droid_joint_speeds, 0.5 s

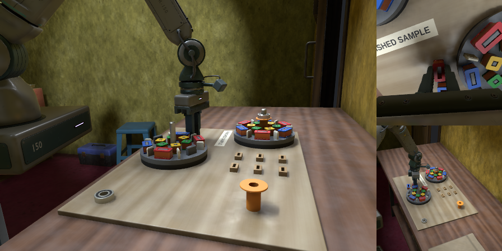R joints -16 39 -5 112 6 30 33, 516 103 828, -1 0 -100, -43 -90 0, 20. Torso joints 517. Camera 579 -613 1042, -10 96 -25, 99 9 -5

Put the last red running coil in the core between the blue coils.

[0.04, -0.19, 0.03, 0.04, -0.08, 0.14, -0.16, 1.00, 0.000]
